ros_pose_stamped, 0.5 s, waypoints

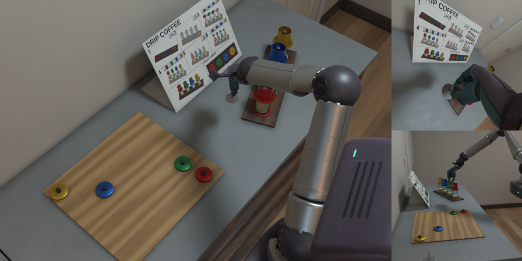R 536 -373 1072, 0 0 -100, 74 -67 0, 1, tips 16 36 124, 16 60 125, 7 45 63, -11 43 56, -22 42 51. Base. Camera -16 476 2180, 39 -46 -80, -76 -65 0
pose: {position: {x: 0.5363, y: -0.3729, z: 1.0720}, orientation: {x: -0.913, y: -0.408, z: -0.002, w: 0.001}}
gripper: {position: 0.0014}
thumb: {thumb_x: 0.0156, thumb_y: 0.0359, thumb_z: 0.1243}
index: {index_x: 0.0163, index_y: 0.0598, index_z: 0.1250}
middle: {middle_x: 0.0069, middle_y: 0.0449, middle_z: 0.0626}
ring: {ring_x: -0.0106, ring_y: 0.0426, ring_z: 0.0557}
little: {little_x: -0.0222, little_y: 0.0421, little_z: 0.0505}
base: {forward: 0.0000, left: 0.0000, turn_left: 0.000}

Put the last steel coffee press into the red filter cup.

pose: {position: {x: 0.4871, y: -0.5132, z: 1.0789}, orientation: {x: -0.941, y: -0.339, z: 0.001, w: -0.003}}
gripper: {position: 0.0000}
thumb: {thumb_x: 0.0170, thumb_y: 0.0453, thumb_z: 0.1216}
index: {index_x: 0.0176, index_y: 0.0500, index_z: 0.1220}
middle: {middle_x: 0.0069, middle_y: 0.0450, middle_z: 0.0626}
ring: {ring_x: -0.0108, ring_y: 0.0428, ring_z: 0.0555}
little: {little_x: -0.0218, little_y: 0.0421, little_z: 0.0503}
base: {forward: 0.0000, left: -0.0002, turn_left: 0.000}
